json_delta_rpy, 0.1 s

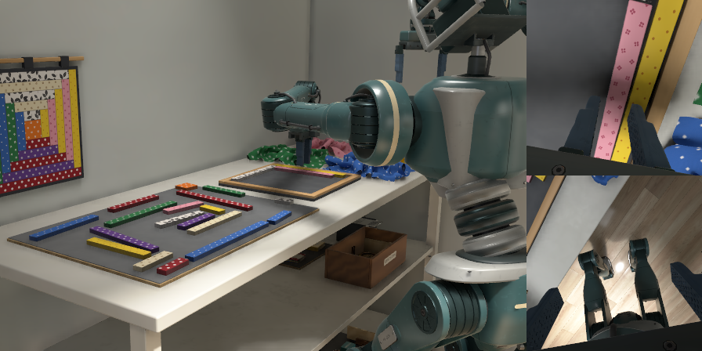R 350 -47 312, 0 0 -100, 0 -100 0, 110. L 593 188 49, 0 1 -100, 67 -74 -1, 30. Base. Camera -1129 782 419, 94 -26 -22, -26 -97 1

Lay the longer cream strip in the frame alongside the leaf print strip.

{"left": {"position": {"x": -13.3, "y": 11.1, "z": 9.1}, "rotation": {"roll": 0.0, "pitch": 0.0, "yaw": -3.1}}}
